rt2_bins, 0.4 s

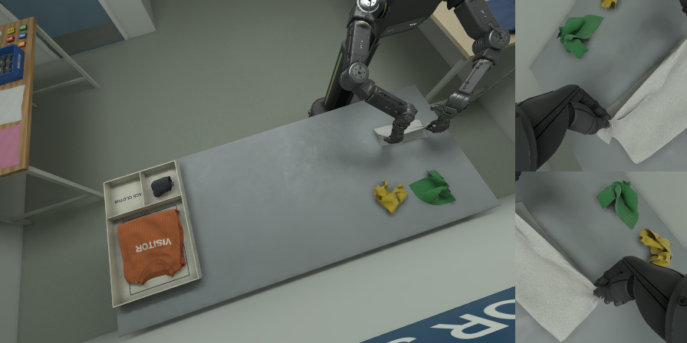R 544 -135 64, -41 -2 -91, 91 5 -41, 0, tips 13 40 104, 19 46 107, 3 40 105, -10 38 102, -23 40 92. L 553 77 65, -41 5 -91, -90 12 41, 0, tips 11 -35 104, 19 -41 105, 3 -40 107, -10 -38 102, -23 -40 92. Base. Camera 945 -894 1187, -35 3 -93, 28 96 -7

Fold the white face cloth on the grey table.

0 121 130 165 130 83 130 255 128 128 128 128 128 128 128 128 128 128 128 128 128 128 128 119 126 165 122 81 131 255 128 128 128 128 128 128 128 128 128 128 128 128 128 128 128 128 128 128
